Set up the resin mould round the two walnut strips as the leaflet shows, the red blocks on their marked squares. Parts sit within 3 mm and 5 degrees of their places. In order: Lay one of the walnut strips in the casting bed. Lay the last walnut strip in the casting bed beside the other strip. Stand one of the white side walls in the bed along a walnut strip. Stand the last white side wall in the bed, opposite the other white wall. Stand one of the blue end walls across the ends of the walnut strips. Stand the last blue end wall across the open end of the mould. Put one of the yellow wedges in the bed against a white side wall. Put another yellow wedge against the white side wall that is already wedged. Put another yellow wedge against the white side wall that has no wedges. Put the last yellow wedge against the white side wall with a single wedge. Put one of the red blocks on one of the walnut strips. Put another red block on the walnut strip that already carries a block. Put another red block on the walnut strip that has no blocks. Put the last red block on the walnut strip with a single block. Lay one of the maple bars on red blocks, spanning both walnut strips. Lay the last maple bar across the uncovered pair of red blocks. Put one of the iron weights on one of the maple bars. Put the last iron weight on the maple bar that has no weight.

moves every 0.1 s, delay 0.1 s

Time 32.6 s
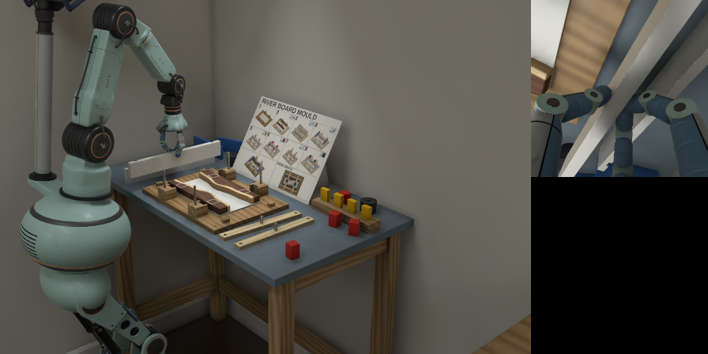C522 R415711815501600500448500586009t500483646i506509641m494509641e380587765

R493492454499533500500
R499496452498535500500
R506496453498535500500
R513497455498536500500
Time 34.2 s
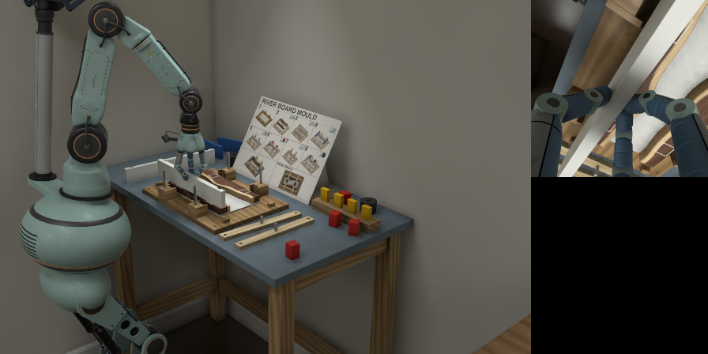C522 R436711758496600497576505564009t500483646i505509641m494509641e380585753

R500500500
hold
hold
hold
hold
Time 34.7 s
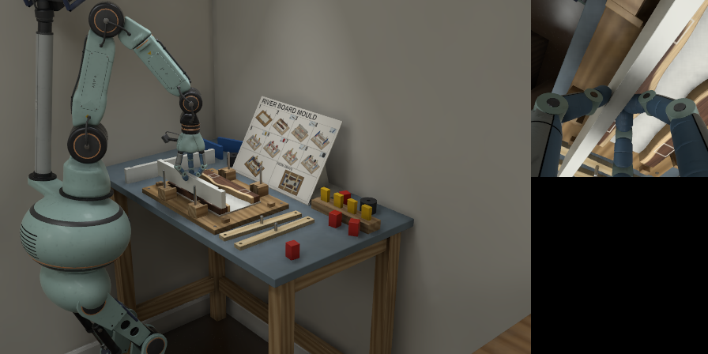C522 R436711758496600497576505564009t500483646i505509641m494509641e380585753

hold
R500500500
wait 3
R500500500
R500503500
R500505500
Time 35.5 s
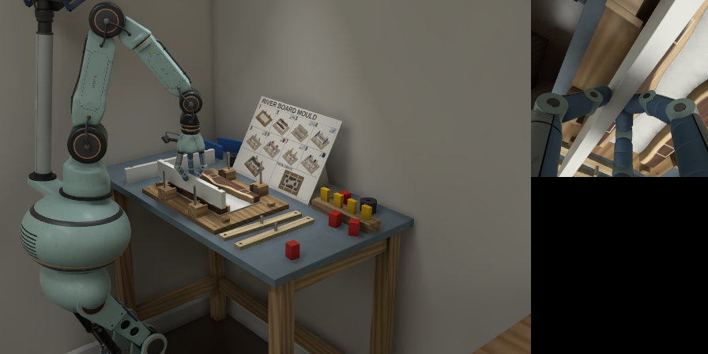C522 R436712758496600497576505564009t500483646i505509641m494509641e381585754

R500505500
R500504500
R499504499
R498504499
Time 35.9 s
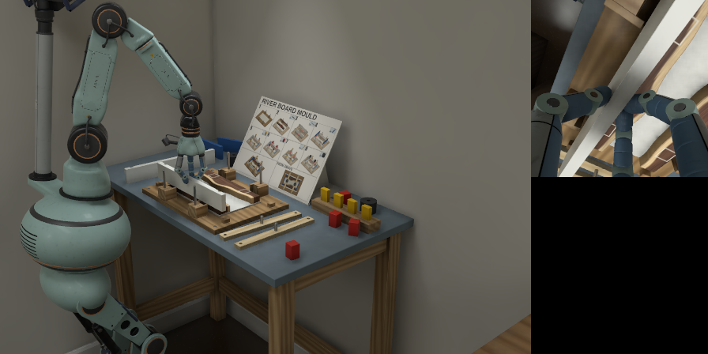C522 R436714758496600497576505564009t500483646i505509641m494509641e383585754

R499505499501500500500
R500505499502500501500
R500505499502500502500
R500505500
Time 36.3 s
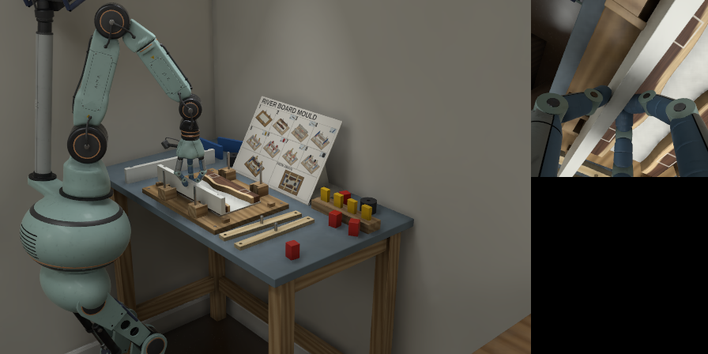C522 R436717757495600499576505564009t500483646i505509641m494509641e386586754

R500504500
R500504499
R501505499
R501505499
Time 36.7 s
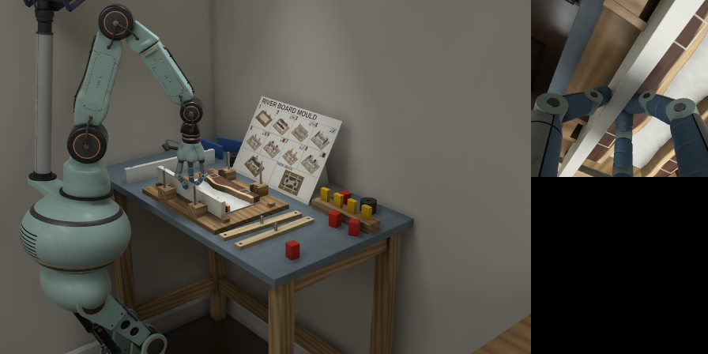C522 R436719757494600499576505564009t500483646i505509641m494509641e388587754

R500504499
R500503499
R500504500
R500505501499500499500
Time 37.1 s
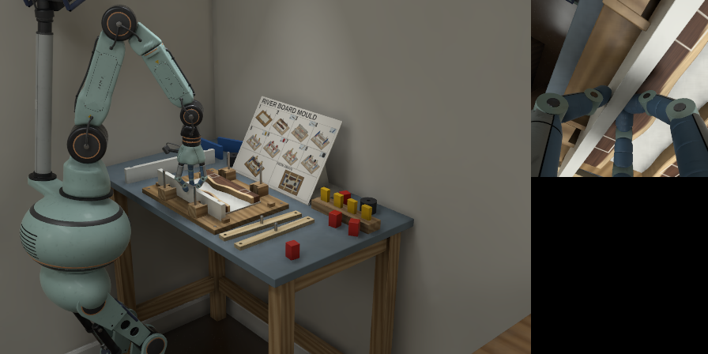C522 R436721757494600499576505565009t500483646i506509641m495509641e390587755

R500504502498500498500
R500502502
R500499500500500500500
hold
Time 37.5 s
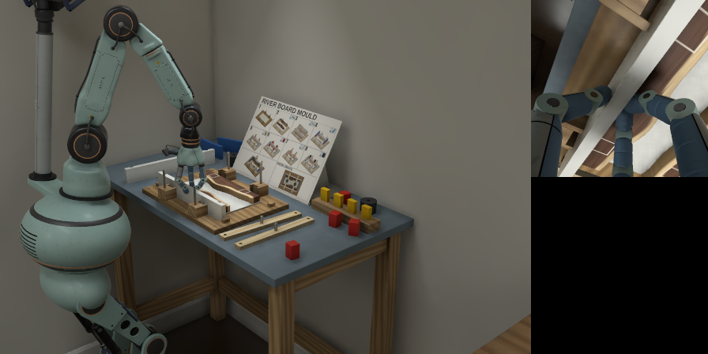C522 R436722758496600498576505564009t500483646i505509641m494509641e390588755

hold
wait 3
R500501500t500521489i485488488m515487488
Rt500508497i495495497m505495497
Rt500499500i501500500m499500500
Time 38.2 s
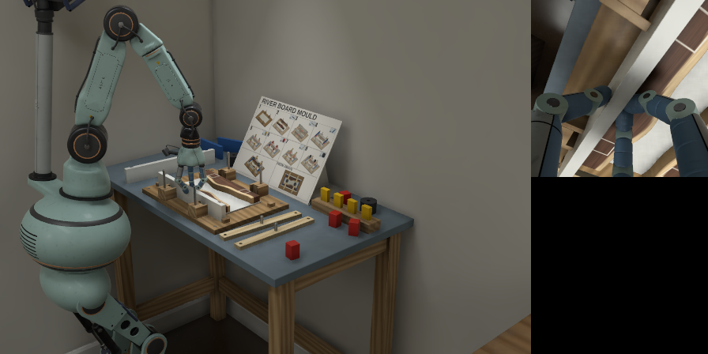C522 R436722757496600498576505564010t500483646i506509641m494509641e391588755

R500499500t500497500i503501500m497501500
R500492500t500495499i504502500m496502500
R500482500t500483500i518508503m482508503
R498471504t500479500i524510504m476510504
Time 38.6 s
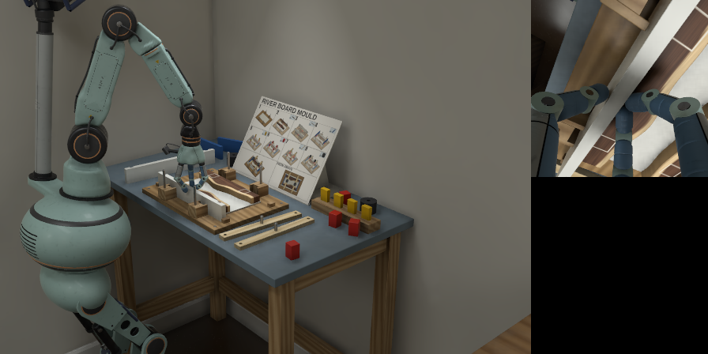C522 R436719757496600498576505564024t500475646i512512642m488512642e387586755

R497466509500501500500t500485501i521508504m479508504
R494469519500504500500i513504502m487504502
R491477529500509500500
R487488539500518500500
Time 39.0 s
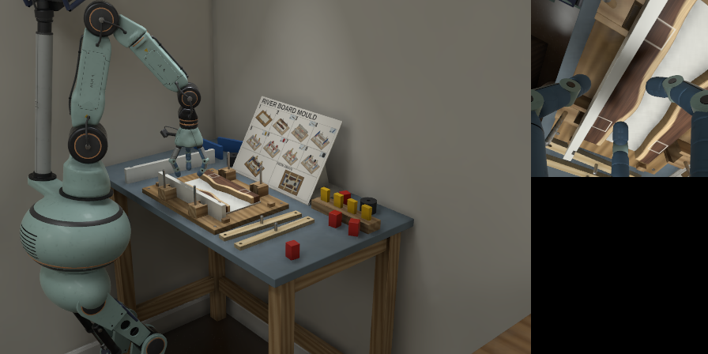C522 R433706765496600498581504559062t500460647i533520646m467520646e375583753

R484497546501528500500
R483504552501536499500i501500501
R482510556501542499500
R481514558501544499500i501500500m499500500
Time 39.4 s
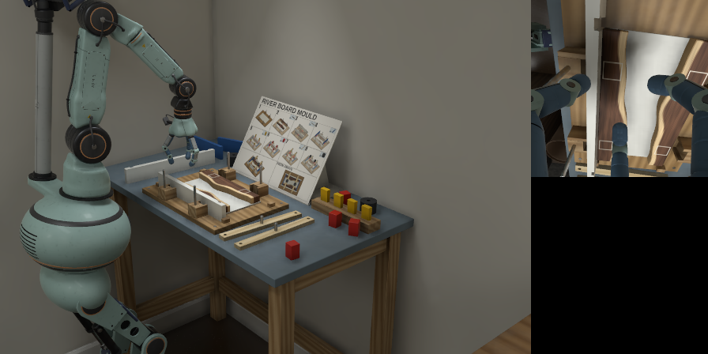C522 R426707787497600499599503513063t500460647i534520647m466520646e375584755

R481515559501545499500
R480516559501545499500
R480516559501544499500
R481515557500542500500
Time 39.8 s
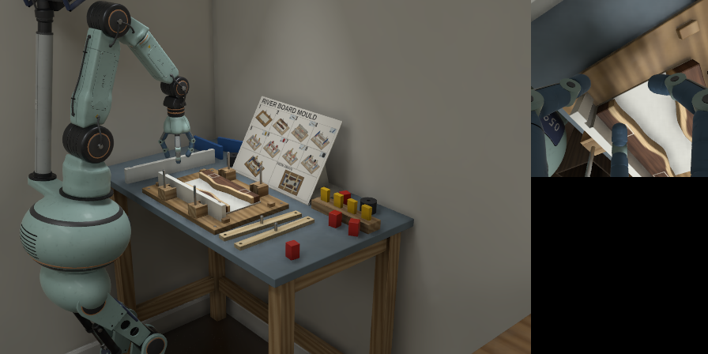C522 R418713812500600500586500449064t500460647i535520646m466520646e382587765

R482515554500538500500
R485513546501526500500
R488511536501515500500
R492508522501507500500
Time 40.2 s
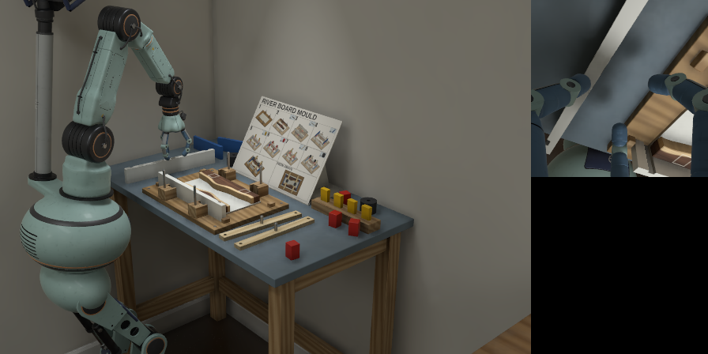C522 R412718832500600499559499419064t500460647i535520646m466520646e385592779

R495505514
R498502507
R499502503
hold
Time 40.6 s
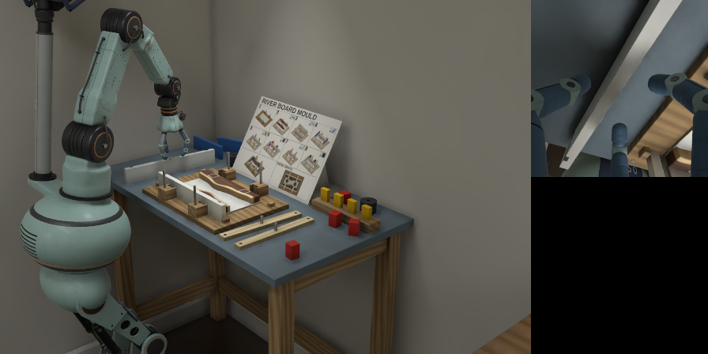C522 R411719835500600500557500418064t500460647i535520646m466520646e385594782

hold
hold
R500504500t500512499i490494500m510494500
R501508500
R501512500t500512500i490494500m510494500
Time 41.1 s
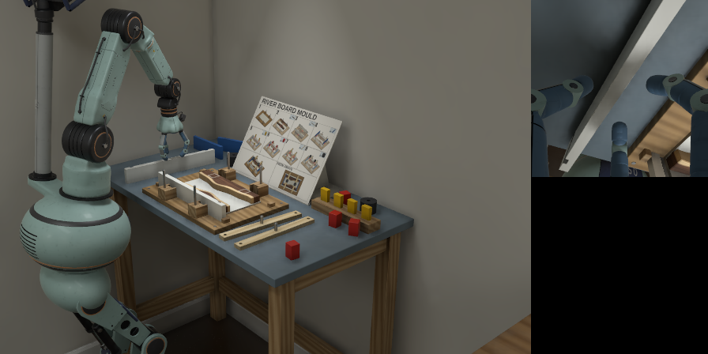C522 R411721836500600500558500418048t500468646i528516647m472516646e386595783

R501513500t500511500i490494500m510494500
R500512500t500511500i490494500m510494500
R500509500t500512500i490494500m510494500
Rt500502499i497498498m503498498
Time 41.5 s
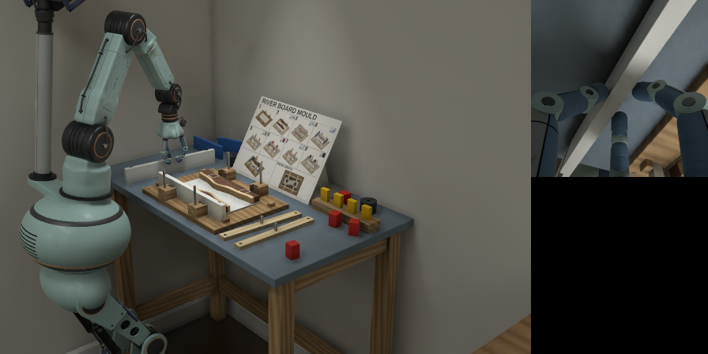C522 R411726836500600500558500418023t500481647i517510647m483510647e387597786

Rt500509495i488493493m512493493
Rt500519488i477486483m522486483
Rt500526484i473483479m527483479
R500500500t500526484i481484485m519484485
